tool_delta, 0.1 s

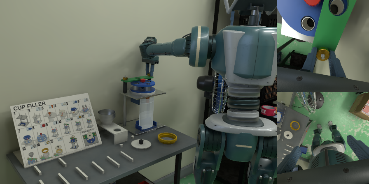R 534 31 1410, 0 100 0, 98 0 -18, 110. L 85 371 1755, 0 100 0, -68 0 73, 28. Base. Camera 705, 1 27 96, 100 -3 0

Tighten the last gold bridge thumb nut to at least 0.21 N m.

L500500500500500544489 B500500500
